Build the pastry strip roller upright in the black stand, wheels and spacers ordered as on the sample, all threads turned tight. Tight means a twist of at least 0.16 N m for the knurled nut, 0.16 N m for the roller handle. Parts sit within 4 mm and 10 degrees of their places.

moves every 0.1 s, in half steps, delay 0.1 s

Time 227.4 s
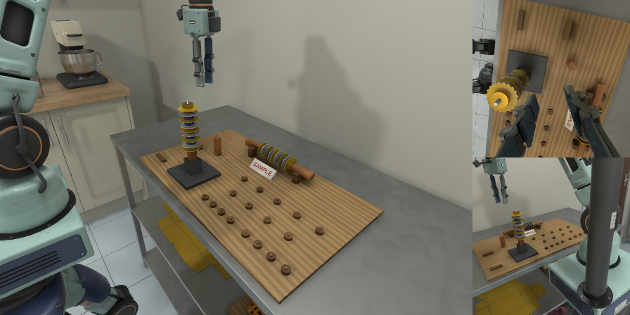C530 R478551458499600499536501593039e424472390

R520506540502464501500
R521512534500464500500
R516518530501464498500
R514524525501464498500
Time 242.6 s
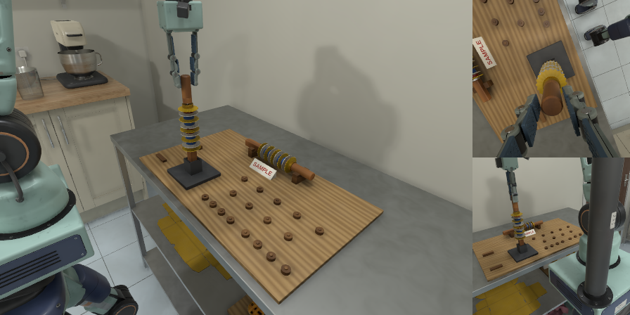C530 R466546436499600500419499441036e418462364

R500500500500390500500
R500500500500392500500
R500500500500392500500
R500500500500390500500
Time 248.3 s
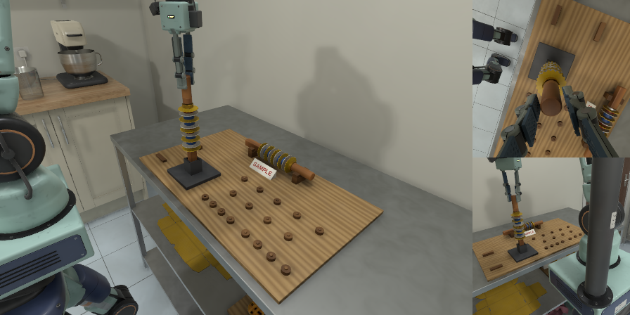C530 R466546436499600500519500598036e417462365

R500500500500398500500
R500500500500396500500
R500500500500396500500
R500500500500398500500
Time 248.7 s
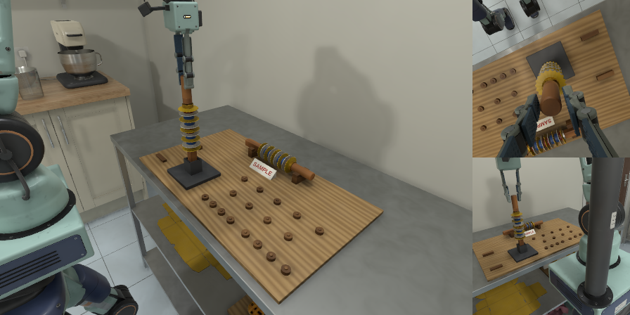C530 R466546436499600500443499582035e417462365

R500500500500398500500
R500500500500398500500
R500500500500396500500
R500500500502398501500
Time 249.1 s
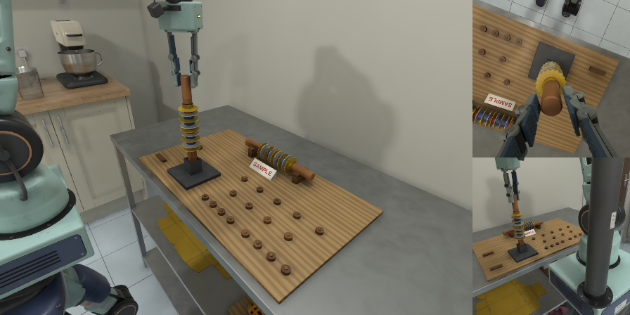C530 R466546436499600499400499509035e418462365

R500500500502396501500
R500500500500398500500
R500500500500398500500
R500500500500396500500
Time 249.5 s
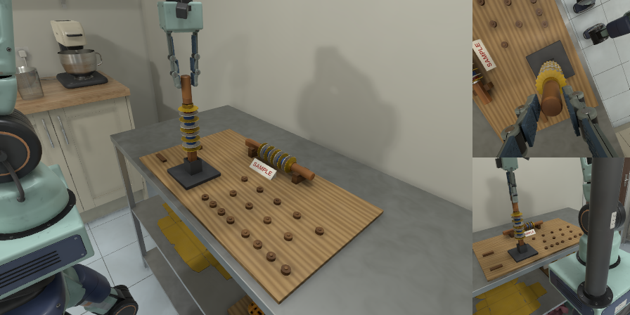C530 R466546436499600500417499445035e418462364

R500500500501396498500
R500500500501398498500
R500500500500396500500
R500500500500396500500
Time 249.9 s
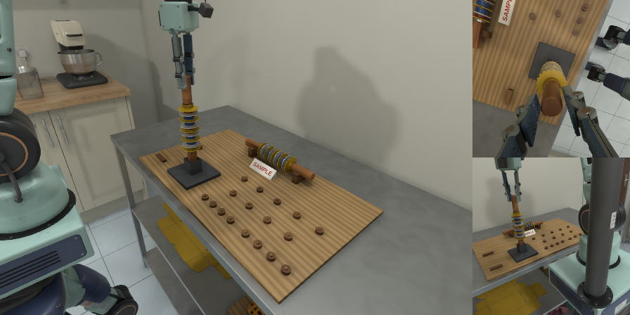C530 R466546436499600500480500402035e419462364

R500500500500404500500
R500500500500440500500
hold
hold
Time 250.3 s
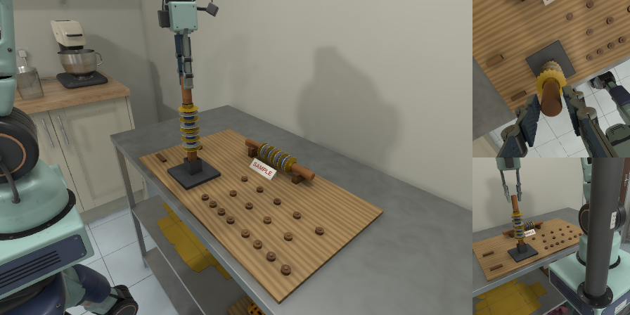C530 R466546436499600500544500410036e419462363

R500500500500500500485
hold
hold
hold
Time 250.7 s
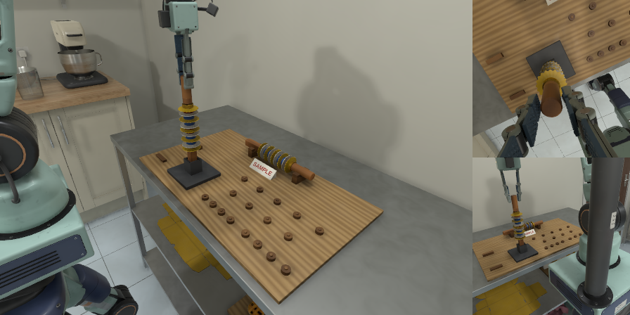C530 R466547436499600500545500411030e419462363

hold
hold
R500500500500502500493
R500500500500516500504
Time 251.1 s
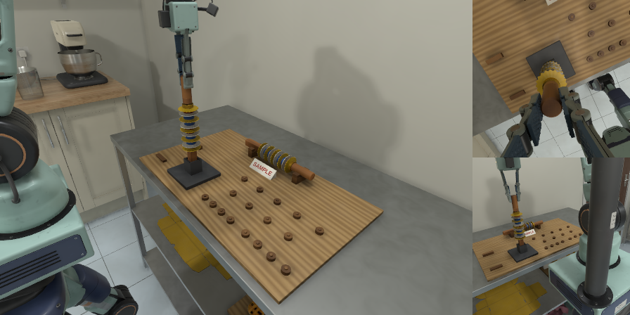C530 R466547436499600500545500411025e419462364

R500500500500534500500
R500500500500566500500
R500500500500594500500
R500500500500606500500
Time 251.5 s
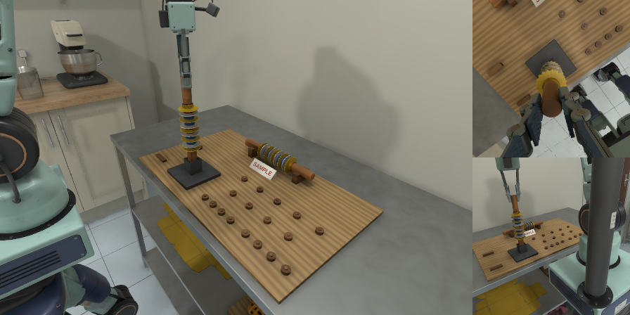C530 R466547436499600500509500400025e419462364

R500500500500608500500
R500500500500610500500
R499500502500608500500
R500500500500612500500
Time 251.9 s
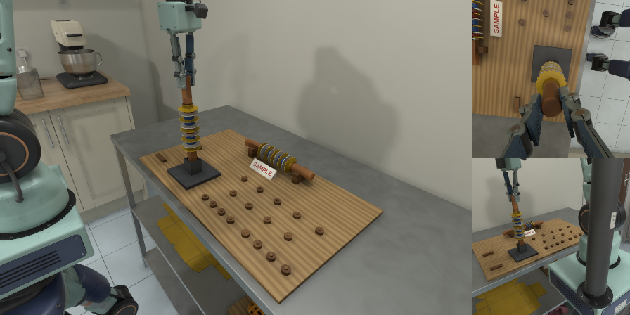C530 R466547436499600500442499419025e418462364

R500500500500612500500
R500500500500608500500
R500500500500604500500
R500500500500580500500
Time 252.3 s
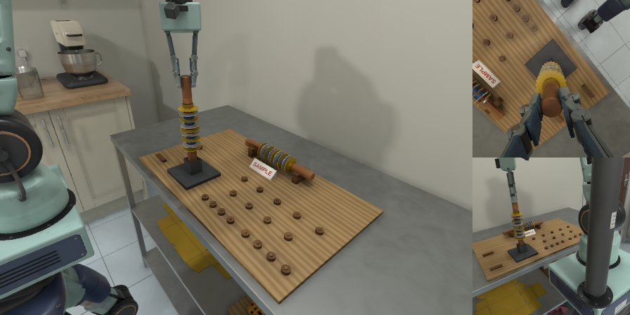C530 R466547436499600500400499498025e418462365

R500500500500554500500
R500500500500538500500
R500500500500536500500
R500500500500536500500
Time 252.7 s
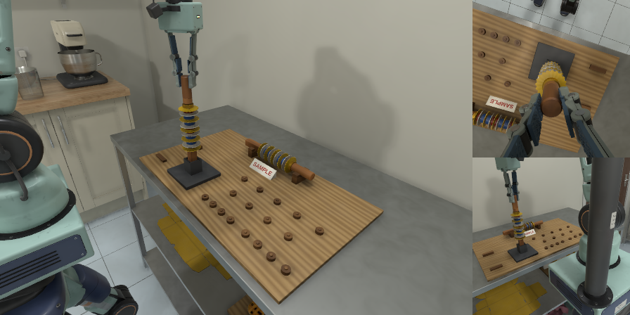C530 R466547436499600500407499538025e417462365

R500500500500540500500
R500500500500566500500
R500500500500594500500
R500500500500606500500
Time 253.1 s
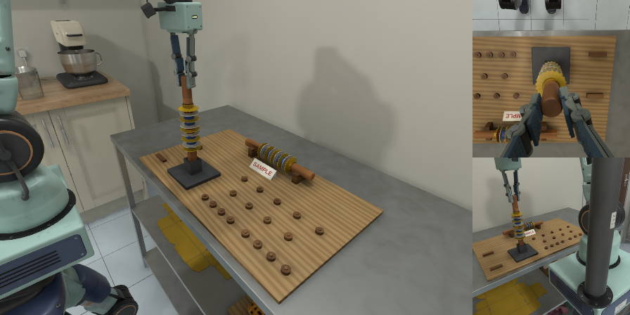C530 R466547436499600500432499573025e417462365

R500500500500612500500
R500500500500610500500
R500500500500604500500
R500500500500580500500
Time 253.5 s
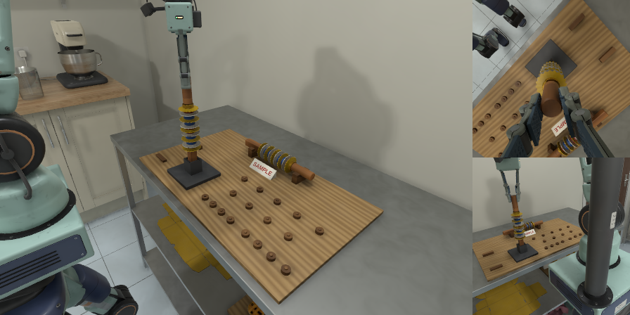C530 R466547436499600500497500600025e417462365

R500500500500552500500
R500500500500540500500
R500500500500536500500
R500500500500534500500
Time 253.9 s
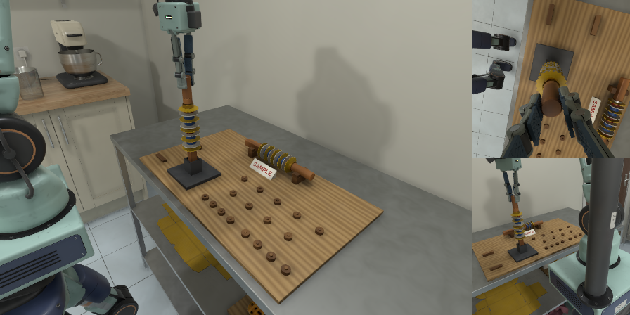C530 R466547436499600500546500589025e416462365

R500498500500540500500
R500498500500566500500
R500498500499594502500
R500498500499608502500
